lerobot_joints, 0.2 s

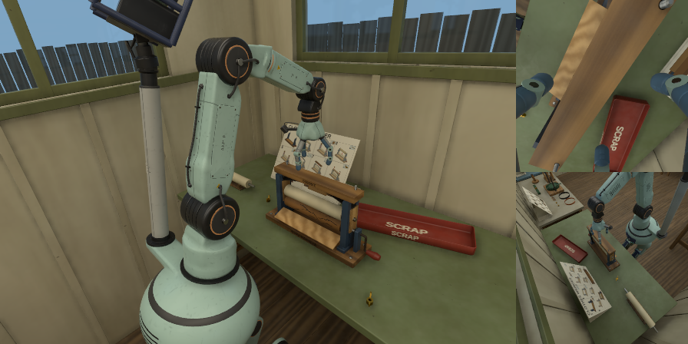R joints -1 1 106 0 63 2, 396 11 297, 0 1 -100, 100 0 0, 108, tips 0 -62 147, 54 31 147, -54 31 147. Torso joints 208. Base. Camera -347 -580 740, 57 68 -45, 74 -67 -8
{"j1.pos": -1.4, "j2.pos": 0.7, "j3.pos": 106.2, "j4.pos": 0.1, "j5.pos": 62.6, "j6.pos": 1.6, "grip.pos": 76, "thumb_x.pos": 0.0, "thumb_y.pos": -62.1, "thumb_z.pos": 146.6, "index_x.pos": 53.6, "index_y.pos": 30.9, "index_z.pos": 146.8, "middle_x.pos": -53.6, "middle_y.pos": 30.9, "middle_z.pos": 146.5, "t1.pos": 208.0, "forward.pos": 0.0, "left.pos": 0.0, "turn_left.pos": 0.0}

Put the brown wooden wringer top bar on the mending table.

{"j1.pos": 2.3, "j2.pos": 1.8, "j3.pos": 108.6, "j4.pos": 0.2, "j5.pos": 59.3, "j6.pos": -2.0, "grip.pos": 76, "thumb_x.pos": 0.0, "thumb_y.pos": -62.3, "thumb_z.pos": 146.6, "index_x.pos": 54.0, "index_y.pos": 30.9, "index_z.pos": 146.9, "middle_x.pos": -53.6, "middle_y.pos": 31.0, "middle_z.pos": 147.0, "t1.pos": 208.0, "forward.pos": -0.1, "left.pos": 0.0, "turn_left.pos": 0.0}
